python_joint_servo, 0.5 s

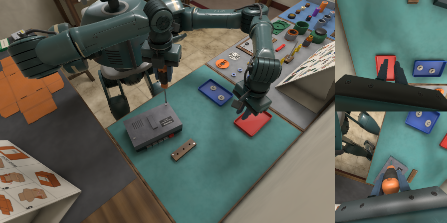R joints 122 5 -87 93 -57 93 -52, 326 64 224, -2 0 -100, 62 79 -1, 32. L joints 104 49 -95 86 -81 96 -48, 511 282 112, 0 0 -100, -100 -8 0, 18. Torso joints 264. Base. Camera 756 -77 676, -53 18 -83, 39 92 -5
right.servo_j([2.132, 0.085, -1.524, 1.628, -0.990, 1.624, -0.901])
right.gripper.move(0.032)
left.servo_j([1.809, 0.851, -1.665, 1.509, -1.419, 1.669, -0.833])
left.gripper.move(0.018)
torso.move(0.264)
base.move(0.000, 0.000, 0.000)

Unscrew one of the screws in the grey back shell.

right.servo_j([2.315, 0.086, -1.709, 1.650, -0.830, 1.467, 0.135])
right.gripper.move(0.001)
left.servo_j([1.808, 0.851, -1.666, 1.509, -1.420, 1.668, -0.833])
